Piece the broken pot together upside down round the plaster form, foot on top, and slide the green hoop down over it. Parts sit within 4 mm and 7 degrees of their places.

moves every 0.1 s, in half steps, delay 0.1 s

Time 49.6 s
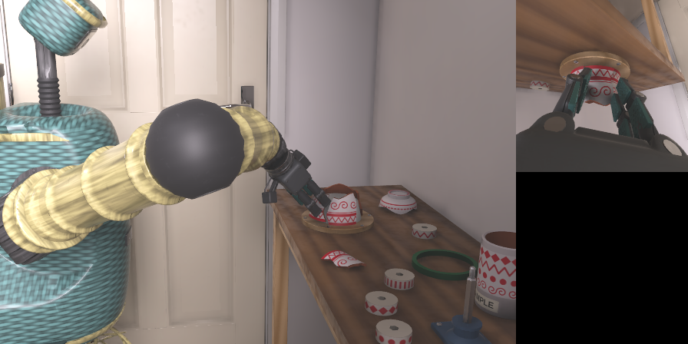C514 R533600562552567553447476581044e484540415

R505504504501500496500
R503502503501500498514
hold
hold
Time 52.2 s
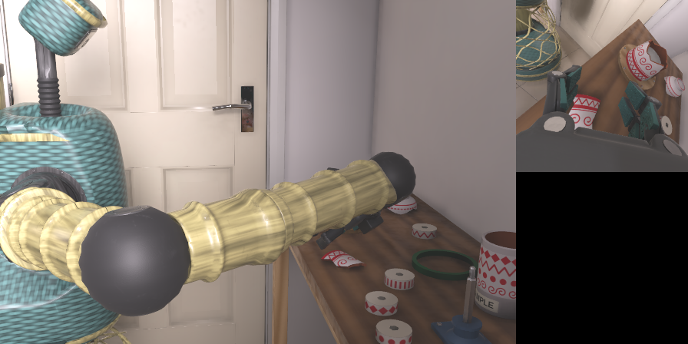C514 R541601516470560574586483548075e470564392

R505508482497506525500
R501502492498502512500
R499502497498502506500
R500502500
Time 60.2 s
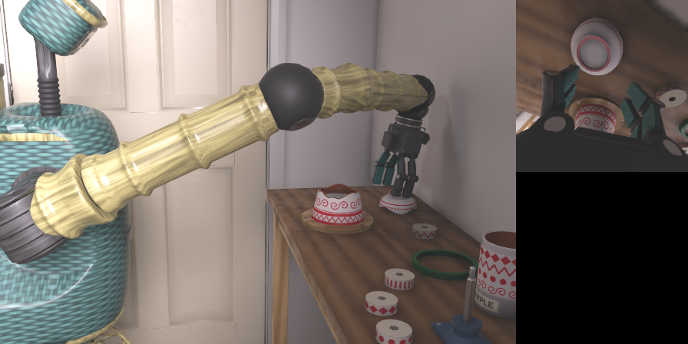C514 R585599593488599500540505408081e514533501

R522494536504466478500
R515498523501480485500
R506498511501490492500
R503500508501494496500
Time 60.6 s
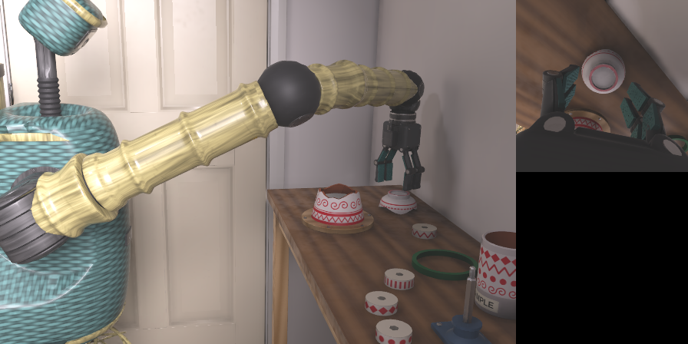C514 R589598599499600500556500417081e514533505

hold
hold
hold
R502506501500500500493
R504514500500500500487
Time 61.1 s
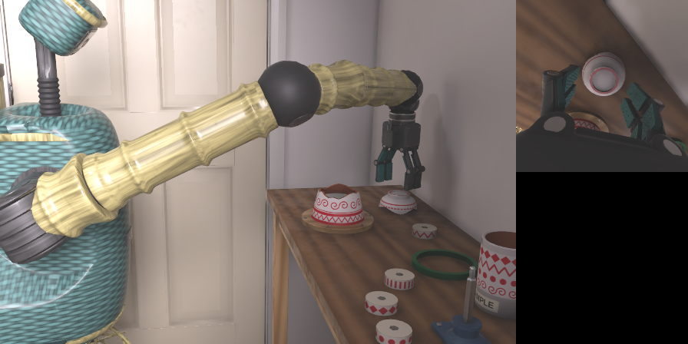C514 R589598599500600500557500418081e514533505

R506522500
R506524500
R502520501
R499512502500500500475
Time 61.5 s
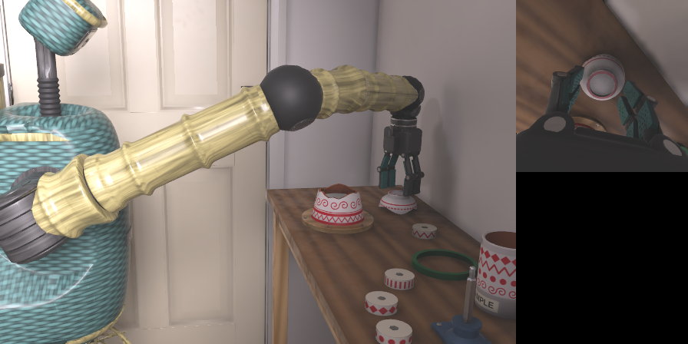C514 R590602599500600500557500418068e515535505

R500504500
hold
hold
hold
R498496499
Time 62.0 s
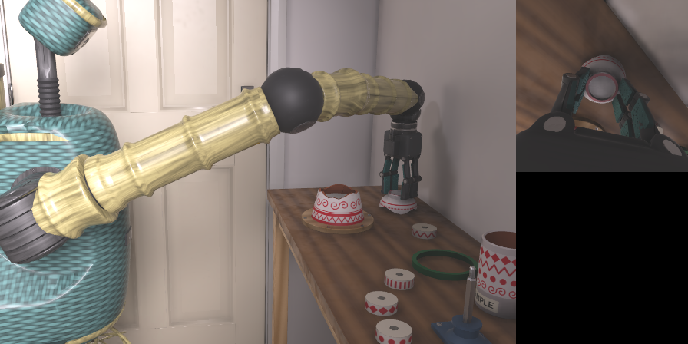C514 R590604599500600500557500418051e515536505

R498488499500502500500
R491474495500512500500
R484460492500524500500
R472448483500540500500
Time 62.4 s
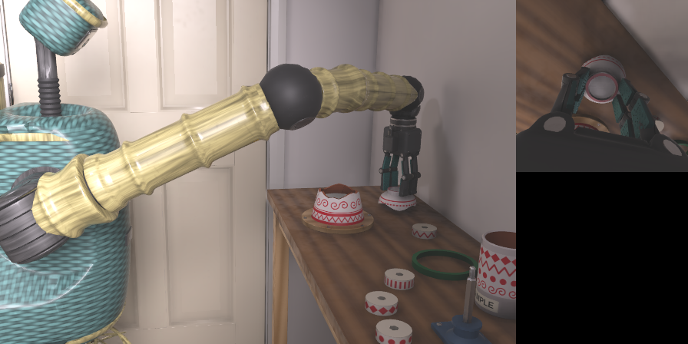C514 R589599598500600500549500413051e514532504

R464440476500556500500
R458438471500566500500e460430470
R453442467500572500500
R451448466498576499500
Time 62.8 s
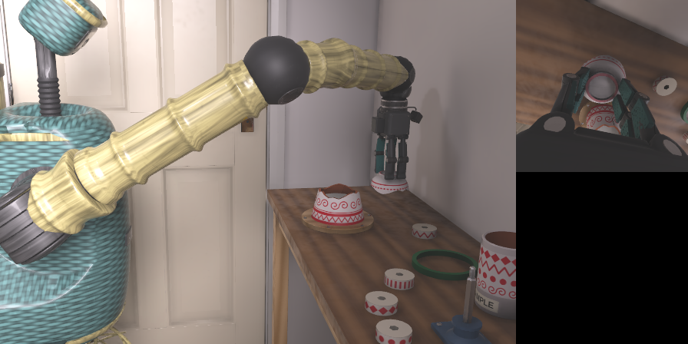C514 R580586592501600501504501400051e506518497

R453456467499576502500
R453462467499576502500
R451468466500576500500
R450474468500576500500
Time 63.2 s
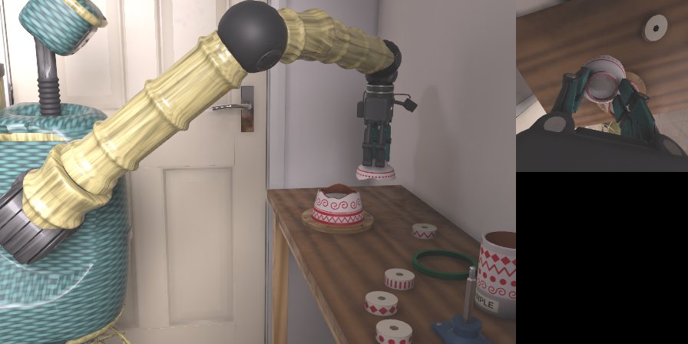C514 R570578585501600500449501414051e495505490

R452482469499576502500
R453490467499576502500
R453494467498576499500
R450500468498576499500e455462478
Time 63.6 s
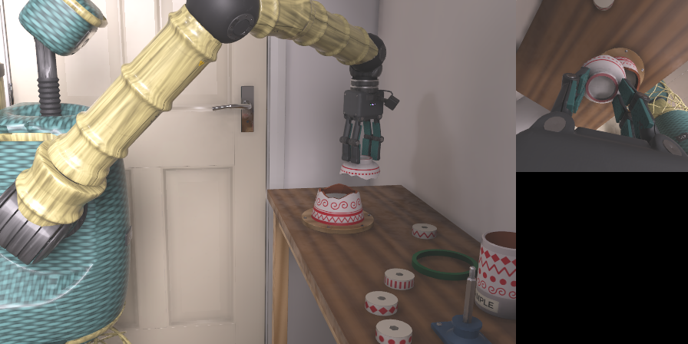C514 R559576578501600500410501456051e483493486

R452506469500574500500e463472473
R460514470500566500500e462472483
R464512476500556500500
R473510485499538502500
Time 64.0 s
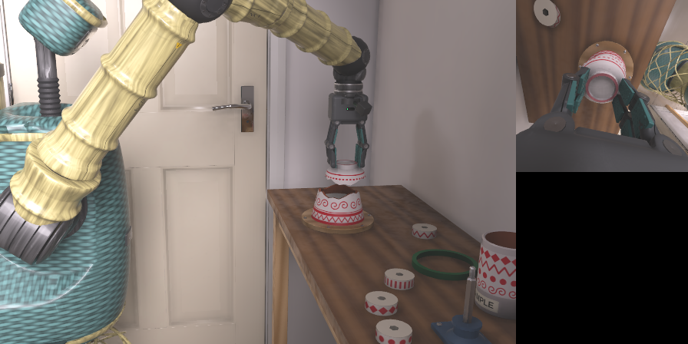C514 R550578571501600500400501504051e475487483

R487506491499522502500
R494506493500512500500
R496502499500506500500
R497498501
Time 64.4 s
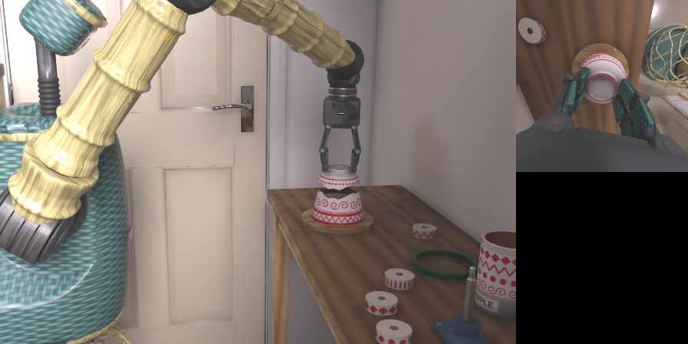C514 R548579570500600500401500516051e472485483

hold
R500500500
hold
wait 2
R502502505500502500500
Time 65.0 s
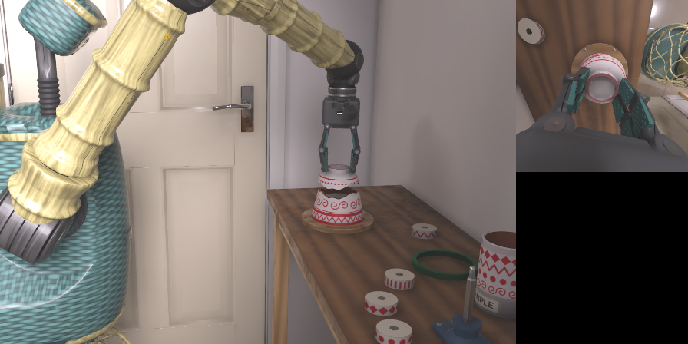C514 R548579570500600500401500516051e473485483

R502508511
R504514519
R505516519
R504516512503502499500
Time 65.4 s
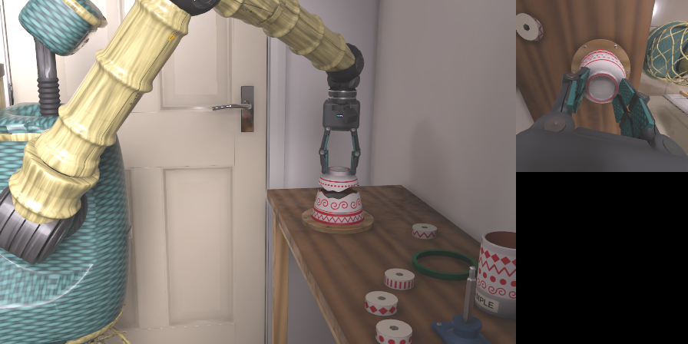C514 R549581573500600500401500517051e474486485

R500516506
R499514502500500500500
R499510502
R499506502
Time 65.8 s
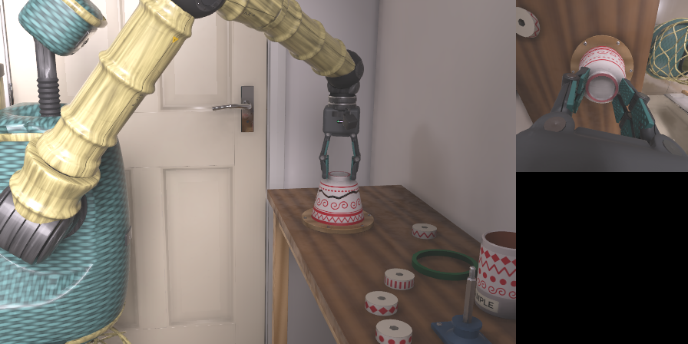C514 R549585574500600500402500517051e476487487

R500504500500500500517
hold
hold
hold
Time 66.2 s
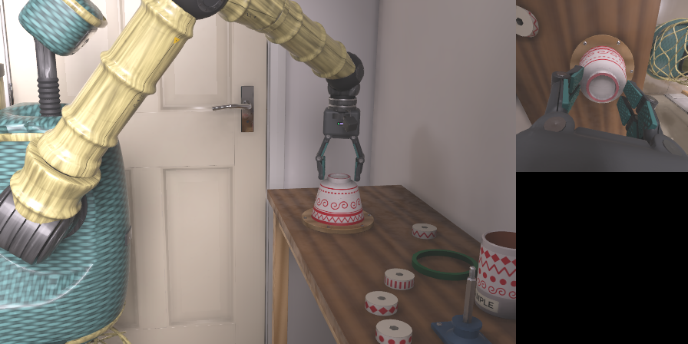C514 R549586574500600500402500517068e476487487

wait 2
R500494500
R501486496
R506480485503502497500
R516478470508504497492
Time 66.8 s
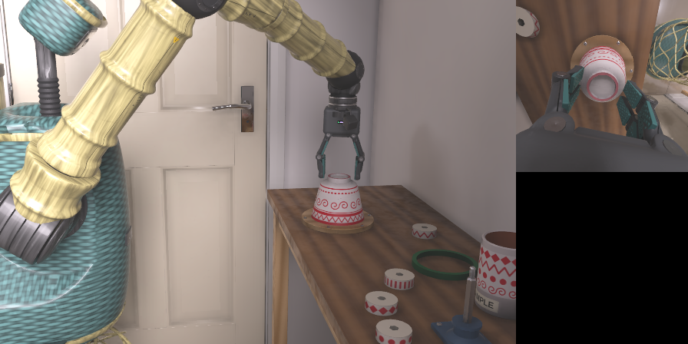C514 R549584573500600500402500517068e475486485

R528482444515508495500
R540490423520510493481
R547504407523512490500
R550518397525514490489
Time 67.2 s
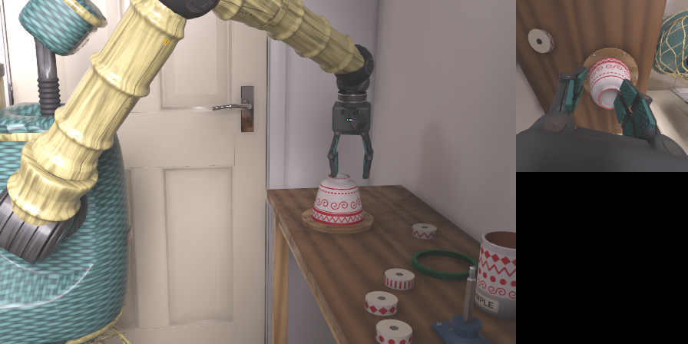C514 R555581562504599510403502523049e473487473

R553530396527514491500
R553540396527514491496
R551550402526512493500
R549556407526512493500
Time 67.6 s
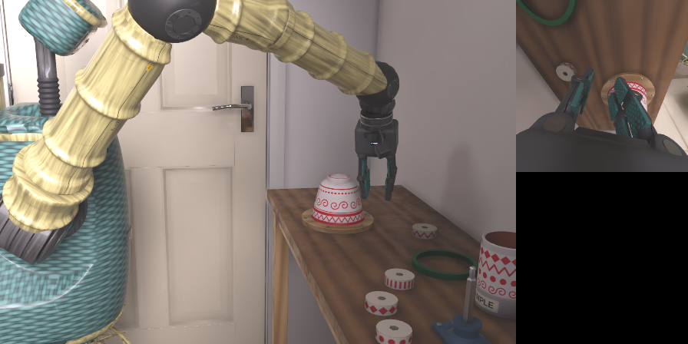C514 R568588537514594530406503534034e472500442

R543556416522510493500
R533548431517508496500
R523534457512506496500
R513520477507504498500
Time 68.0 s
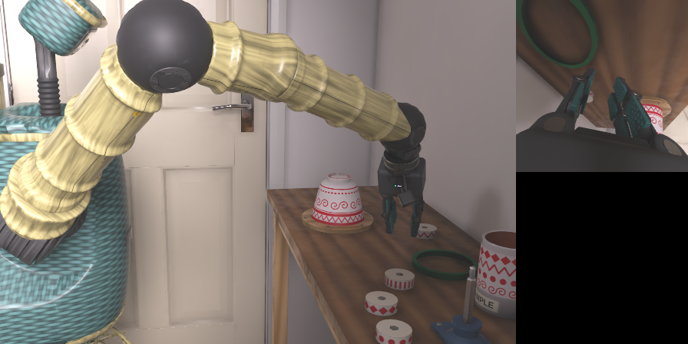C514 R577600520520588543409500541034e473512426

R507510488503502499500
R504504495
R501502498
R500500500500500500500
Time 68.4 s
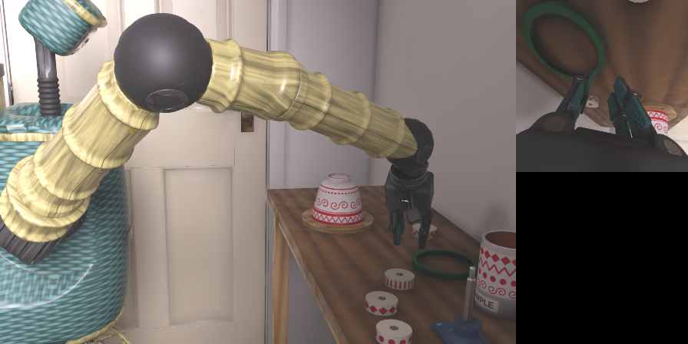C514 R578602517521587545409500542034e473514424

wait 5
R499500502
hold
hold
hold
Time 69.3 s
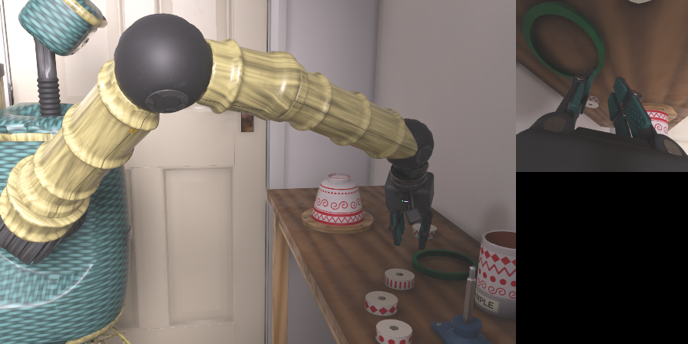C514 R578602517521587545409500542034e473514424

R504506500500500500494
R510514497500500500489
R512522496
R511524498
R506522500
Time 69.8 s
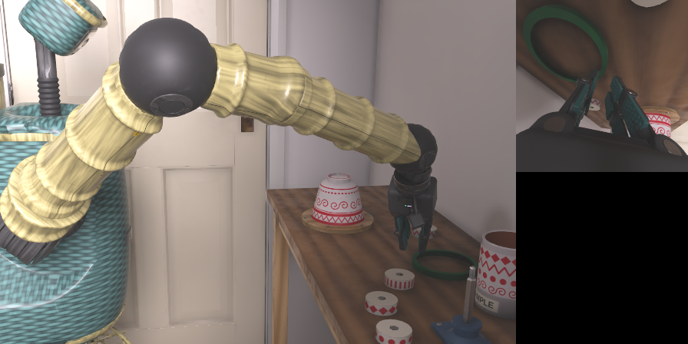C514 R580605517521587545409500542023e476517424

R502514501500500500476
R500506500
hold
hold
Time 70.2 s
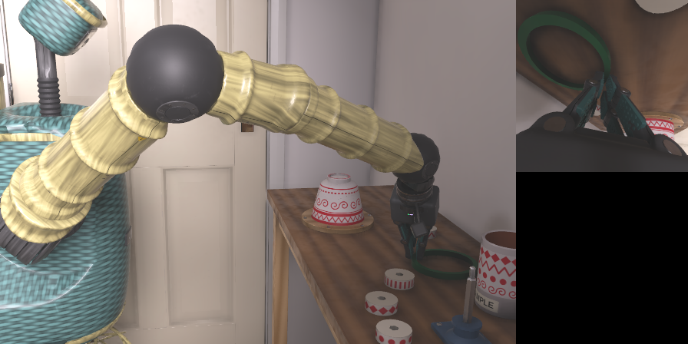C514 R581608517521587545409500542007e476517424

R500500500
R500494500
R499488502
R493470508500498500500
R485452516498494499500
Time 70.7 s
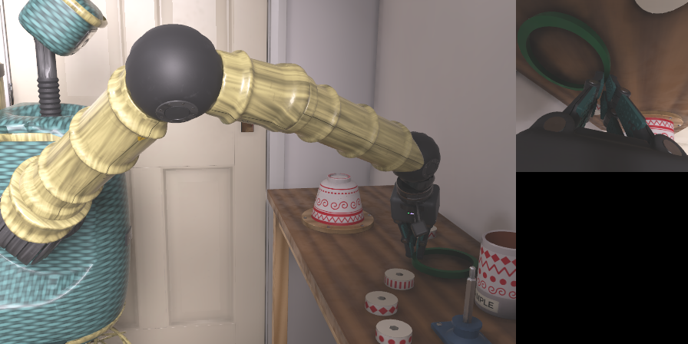C514 R581606517521587545409500542007e475516424

R473436530496486500500
R460428547496478500500
R447426561496470500500
R434430571496466500500
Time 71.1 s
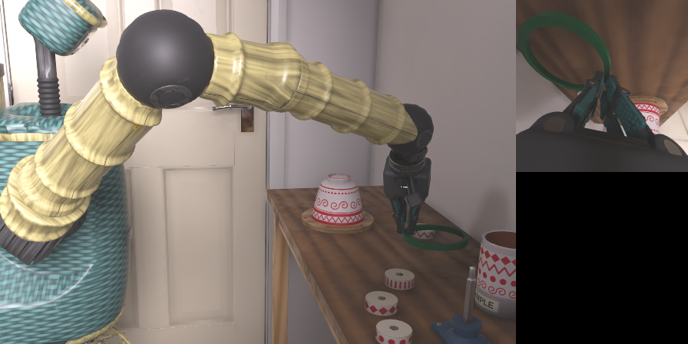C514 R574592524515588545405501530007e473511427

R426438581497462503500
R421444588499458504500e516504515
R423454588499456502500e529520509
R421462588501456503500e530516516
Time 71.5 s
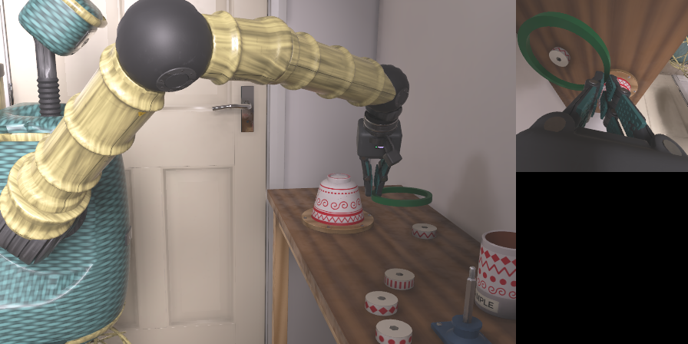C514 R558579542501589545400501502007e475510430

R421472589505458504500
R421484589506458502500e540520524
R429500578506462502500e549538517
R444512562506470502500e543536517
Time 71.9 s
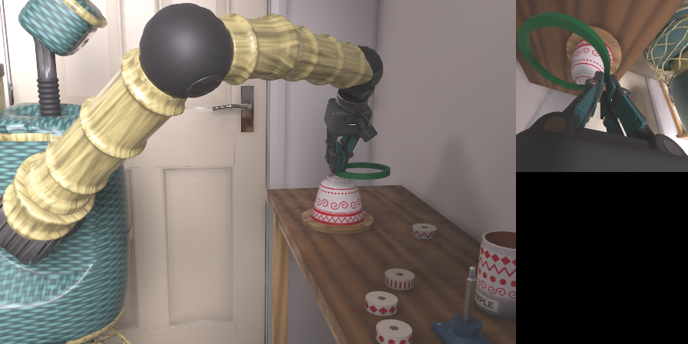C514 R540574561486588545404500471007e483514436

R465516540506480502500e527524513
R480516524504488501500e517512506
R489512511
R496506505502498501500
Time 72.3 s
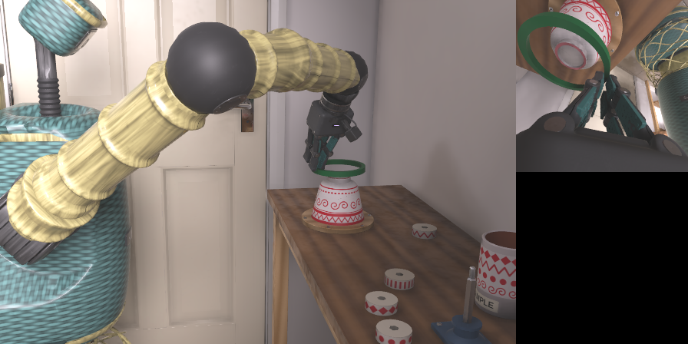C514 R534577569479587545409500458007e487517438

R499502504
hold
hold
hold
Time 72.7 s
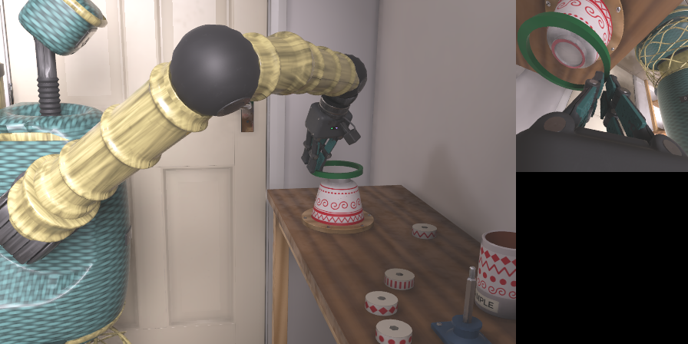C514 R533578569479586546409500458007e487517438

R501508498
R501516498497500501500
R501526498
R500530500497500501500
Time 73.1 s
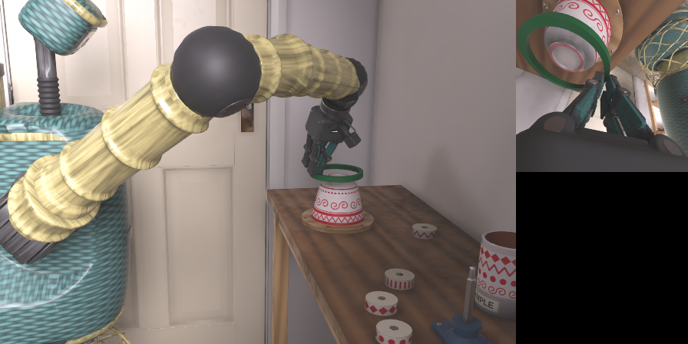C514 R534581569478587545409499458007e488518438

R500530500
R500526500
R500518500
R500510500500500500510
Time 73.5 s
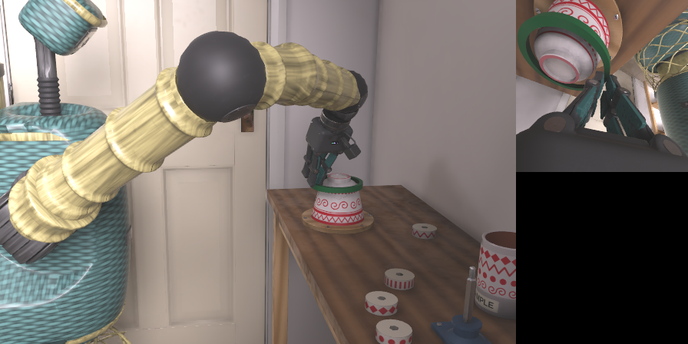C514 R534587569478587544409498458007e489520438

R499504502500500500506
hold
hold
R500500500
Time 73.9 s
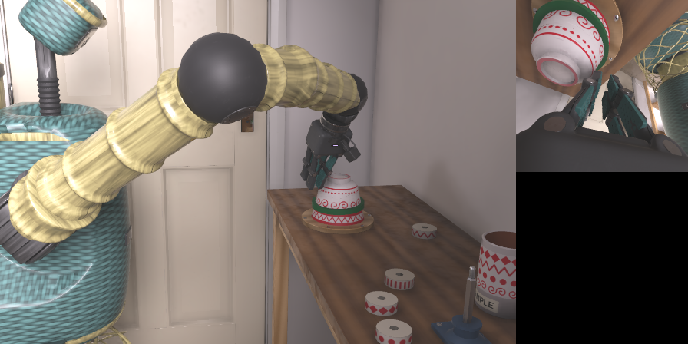C514 R534588569478587544409498458013e490520438

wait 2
R500494500
R500486500500500500504
R504474501497496497500
R509466504494492493535
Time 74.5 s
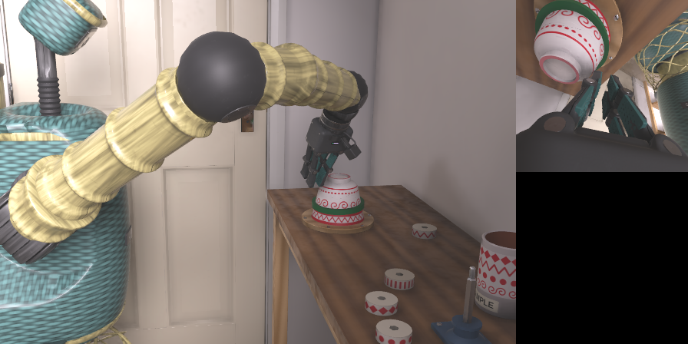C514 R534585569478587543410499457017e489519439

R518460509486484486500
R528460511479474477540
R539474515473464470540
R547492516467456468540
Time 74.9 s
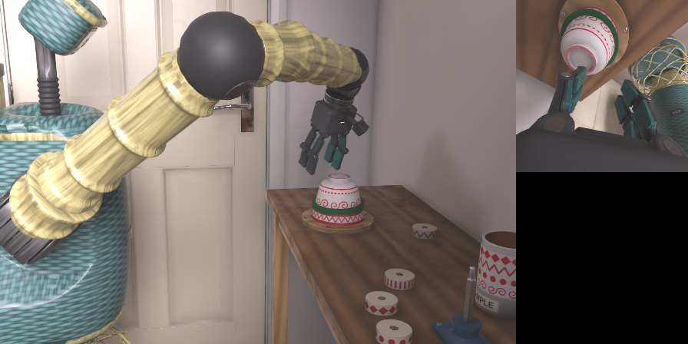C514 R540577571486595527420505441084e489511450

R546512515465458474527
R538526513468464477500
R526526510478474485500
R516520504487484491500
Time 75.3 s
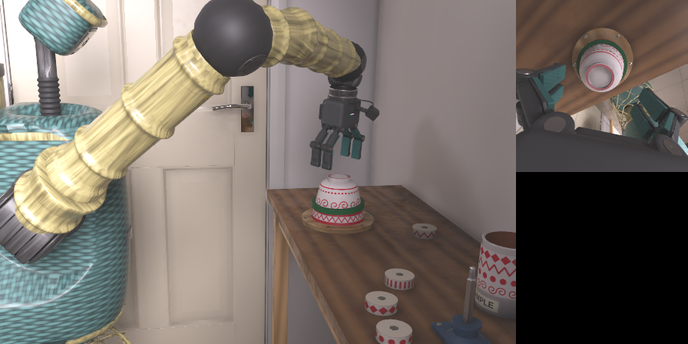C514 R548581573497600504439501421111e492507466

R508514501491492495500
R504508501
R501502503498498499500
hold
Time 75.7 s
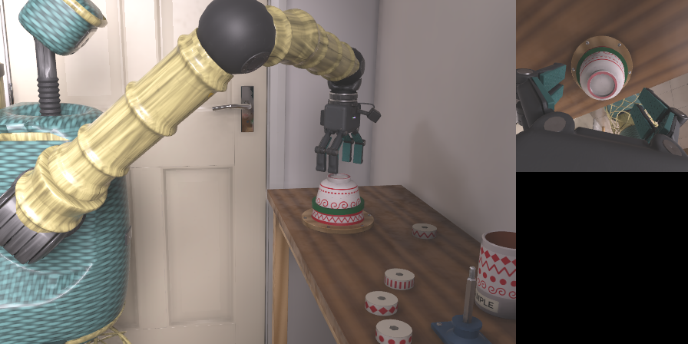C514 R549583574499600500442499419111e493507469

hold
R498512499501500498500
R500526500
R500542500
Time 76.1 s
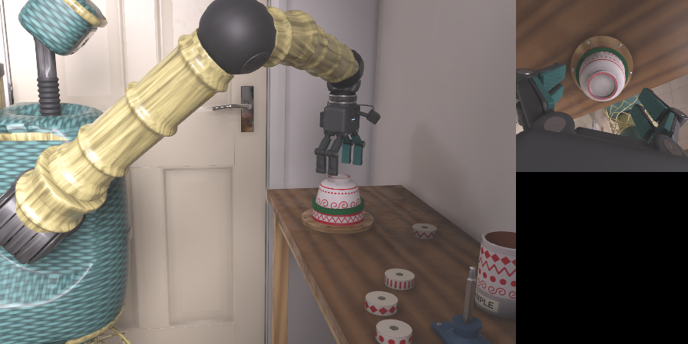C514 R549586574500600500442500418111e494507469

R499552502
R497554501
R497548501501500498500
R499538502
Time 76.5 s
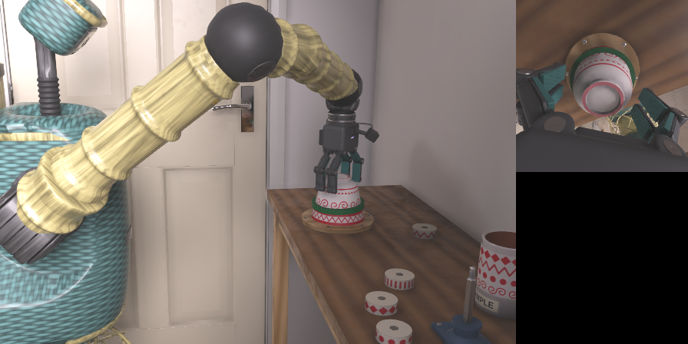C514 R549597574500600500442500418111e496510469

R500530500
R500524500
R500518500
R500514500
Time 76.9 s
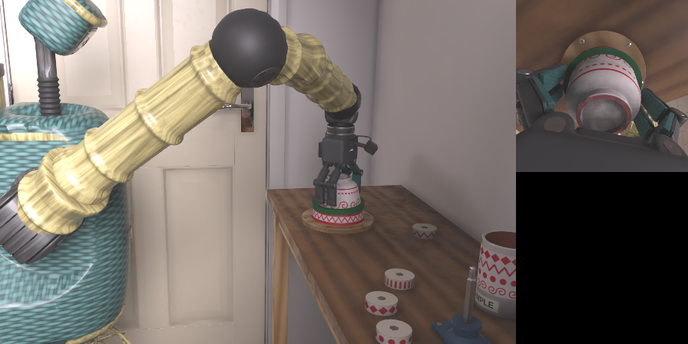C514 R549602574501600500442500418111e498512469

R500512500
R500508500
R499506502
hold
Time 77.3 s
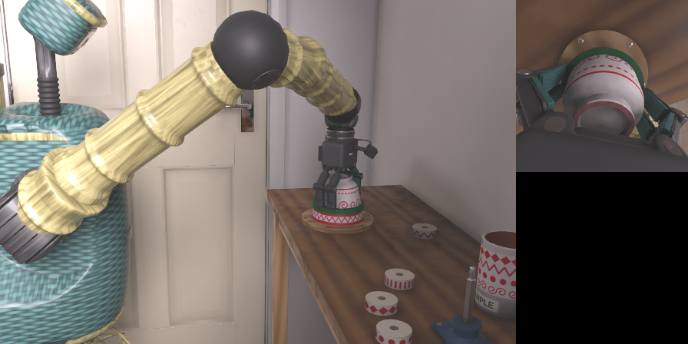C514 R549604574501600500442500418112e498513469

hold
R500500500e504508495
R500492500e502506494
R500476500e495496496
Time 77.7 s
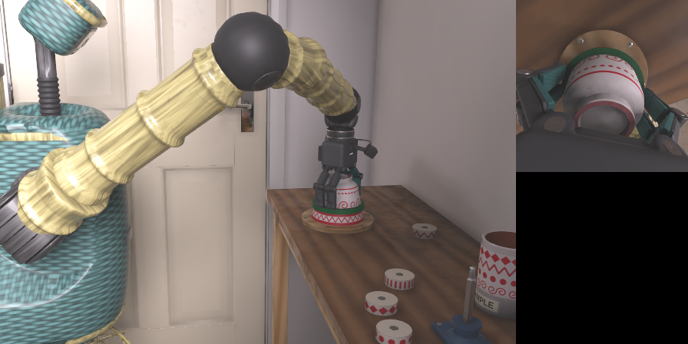C514 R549604574501600500442500418111e499514469

R499456502499500502500e488486498
R499436502
R500418500
R500400500
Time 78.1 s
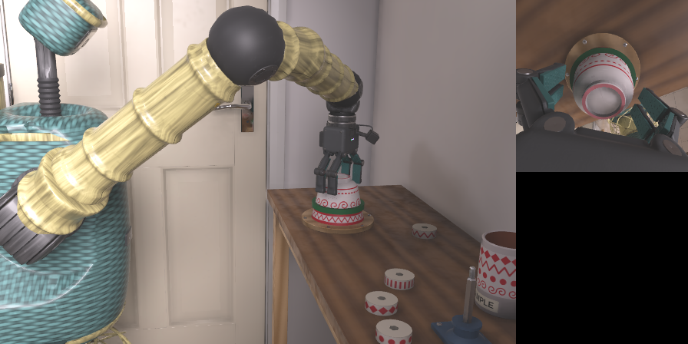C514 R549590574500600500442500418111e495509468

R500394500
R501400503
R499412502501500498500
R500432500
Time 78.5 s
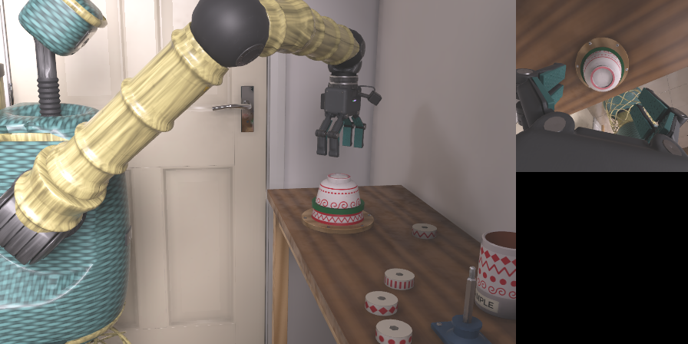C514 R549569574500600500442500418111e489503469

R501456498
R502480501
hold
hold
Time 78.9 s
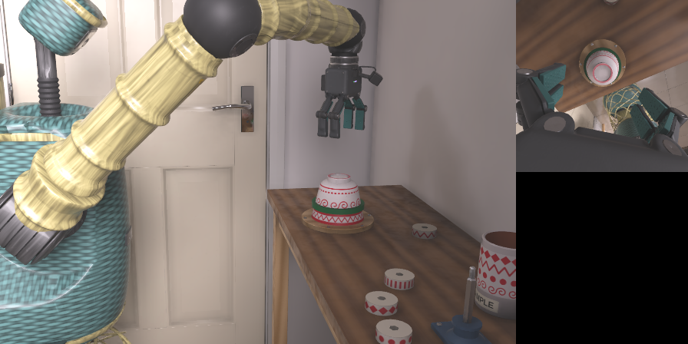C514 R549563574501600500442501418111e488501469

hold
hold
hold
hold
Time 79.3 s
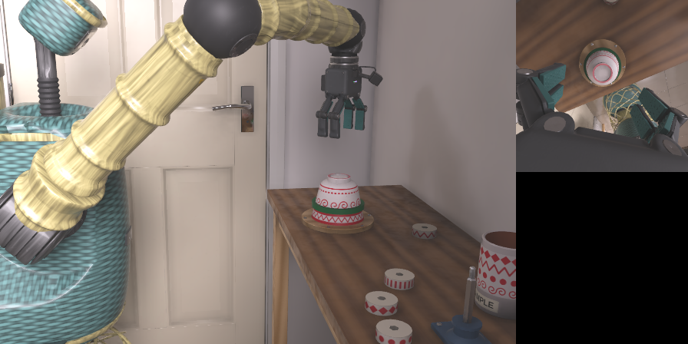C514 R549563574501600500442501418111e488501469

hold
hold
hold
hold
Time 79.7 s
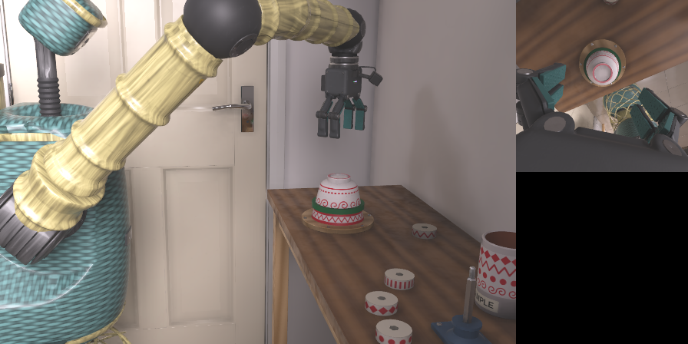C514 R549563574501600500442501418111e488501469

done
